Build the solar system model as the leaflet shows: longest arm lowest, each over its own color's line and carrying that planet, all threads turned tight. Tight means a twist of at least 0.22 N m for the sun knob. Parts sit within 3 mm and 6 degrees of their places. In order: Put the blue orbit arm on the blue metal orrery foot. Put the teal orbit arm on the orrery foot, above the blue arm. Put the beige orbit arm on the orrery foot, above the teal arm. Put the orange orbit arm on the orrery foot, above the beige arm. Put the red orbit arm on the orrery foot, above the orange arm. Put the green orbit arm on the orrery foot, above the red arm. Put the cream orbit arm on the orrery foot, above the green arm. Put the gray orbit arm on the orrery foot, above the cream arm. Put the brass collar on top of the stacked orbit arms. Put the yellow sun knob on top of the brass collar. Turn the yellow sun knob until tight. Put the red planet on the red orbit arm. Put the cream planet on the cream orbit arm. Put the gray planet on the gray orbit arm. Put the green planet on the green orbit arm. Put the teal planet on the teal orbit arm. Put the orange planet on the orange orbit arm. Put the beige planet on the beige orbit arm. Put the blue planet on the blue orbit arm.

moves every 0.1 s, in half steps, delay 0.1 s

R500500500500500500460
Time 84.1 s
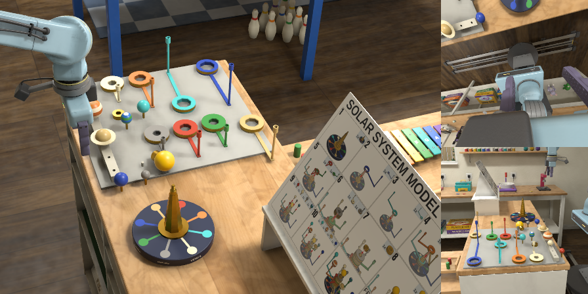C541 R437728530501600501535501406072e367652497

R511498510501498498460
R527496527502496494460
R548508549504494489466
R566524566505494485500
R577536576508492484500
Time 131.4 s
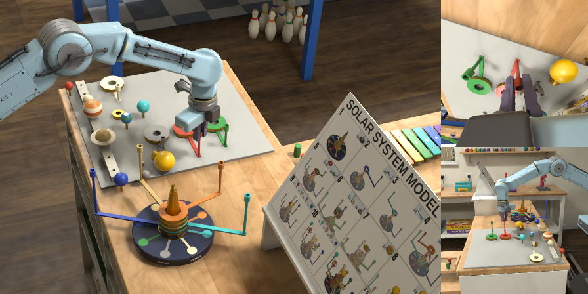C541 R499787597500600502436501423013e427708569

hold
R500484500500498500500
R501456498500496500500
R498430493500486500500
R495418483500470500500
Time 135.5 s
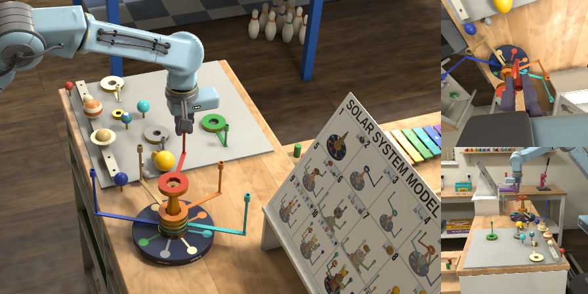C541 R488753557500600500594500533012e415677529

R500556500
R500538500
R500526500
R498522499
R500514500499500497500
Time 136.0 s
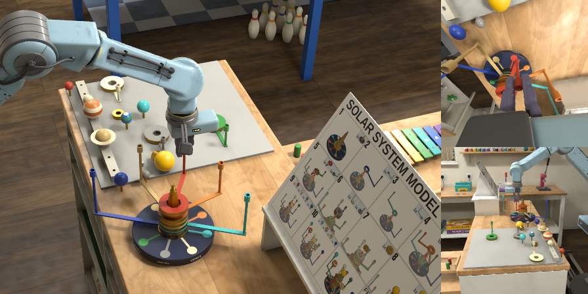C541 R488767557500600500595500533012e420681529

hold
hold
hold
hold
R500500500500500500516
hold
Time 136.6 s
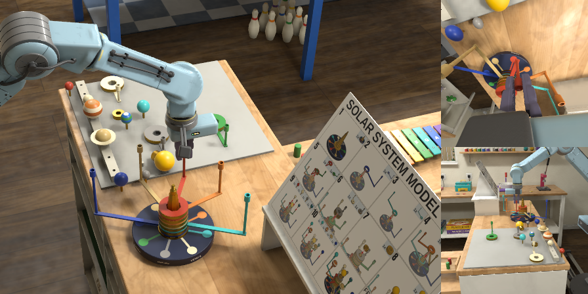C541 R488769557501600500595499532012e420681529

hold
hold
R498498499
R494492498
R494478500
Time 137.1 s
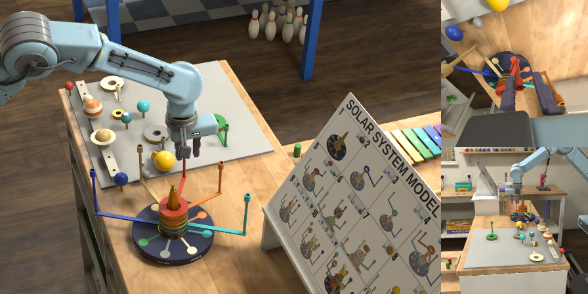C541 R488769557501600500595499532028e420681529

R497456503
R509462522502512501500
R525488554508532501500
R536516577512546502500
R539526586512550502500
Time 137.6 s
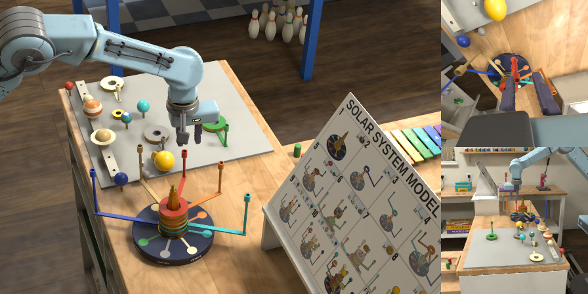C541 R490762562501600503598498522028e419681532

R539528588513552500500
R541530587513550498500
R540528584513550498500
R541528587514552497500
R541530587513550494500
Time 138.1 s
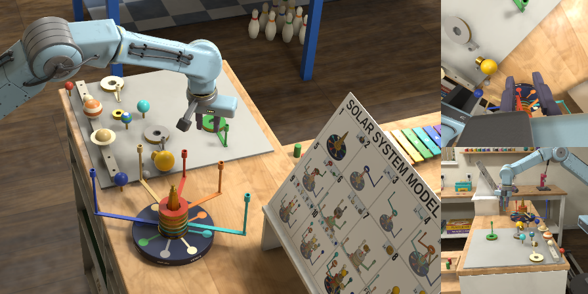C541 R500769585504599514597500475028e428694545

R542528583511550493500
R538532571509542493500
R529538555506530494500
R517530529503516497500
R507514511
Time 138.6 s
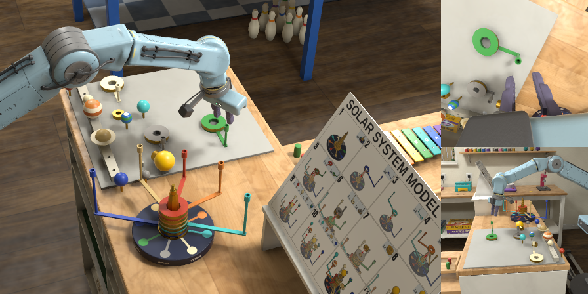C541 R509776604514597519580500440028e432708559

hold
hold
hold
hold
R504518501
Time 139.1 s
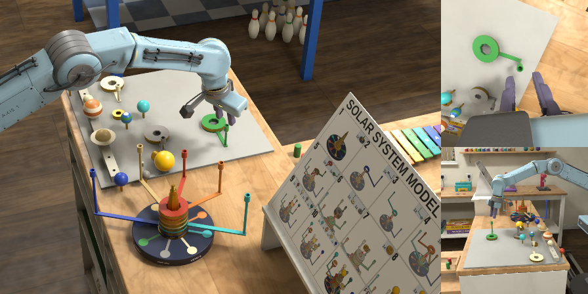C541 R511779607516597520577500437028e433710560

R507534505503500499500
R508540507
R507534505
R507530505
R506522502
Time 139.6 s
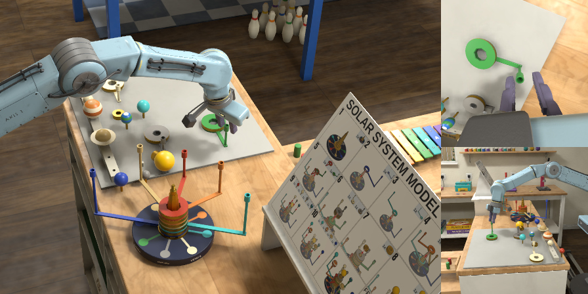C541 R513787608516596521577500437028e435714561

R504510501
hold
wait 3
R500500500500500500472
hold
hold
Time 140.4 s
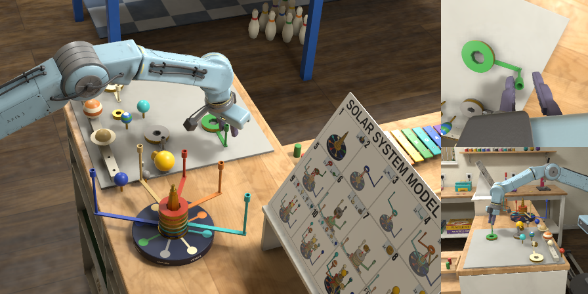C541 R513789608516596521577500437026e436717561

hold
hold
hold
R500484500
R499454497
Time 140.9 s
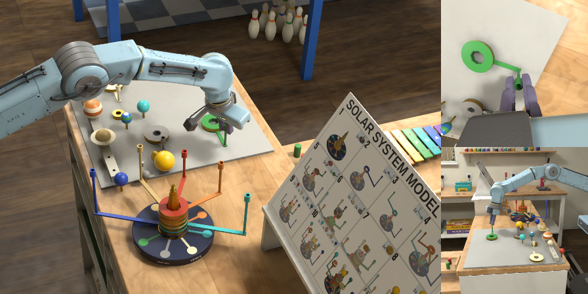C541 R513789608516596521577500437012e436717561

R496424492500504500500
R495406485500508500500
R488402474500512500500
R480404461500516500500
R474414448500522500500
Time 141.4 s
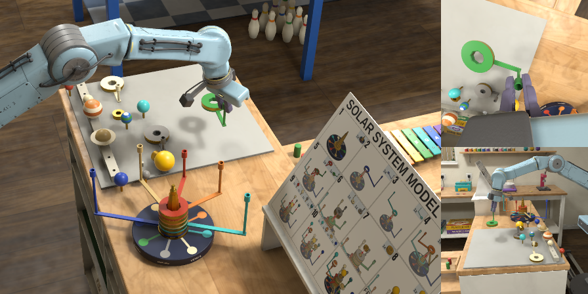C541 R511767604518596519573500431012e431706559

R468426435500528500500
R461438425499532502500
R458454417499534502500
R457468412499538502500
R453476407500540500500
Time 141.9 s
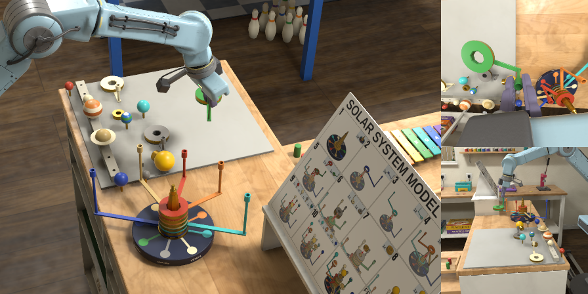C541 R503752587522597514554500416012e418684550

R452484408500540500500
R450486408500540500500
R450486408500540500500
R451486406499540502500
R451488406499540502500
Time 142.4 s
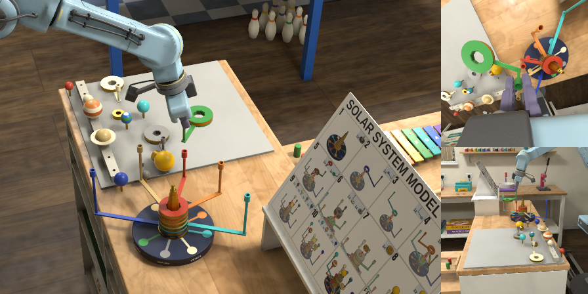C541 R488746559526596504514501401012e402669542

R451486404500540500500
R451486406500540500500
R451486406499540502500
R451490406499540502500
R451498406500540500500
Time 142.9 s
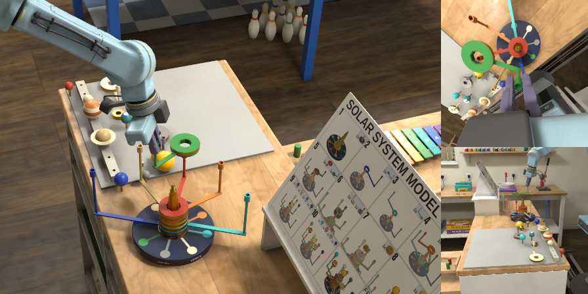C541 R475743533525597495477501403012e389661535

R460516426500534500500
R479540458500520500500
R492542482
R498522495
R498504499500500500500
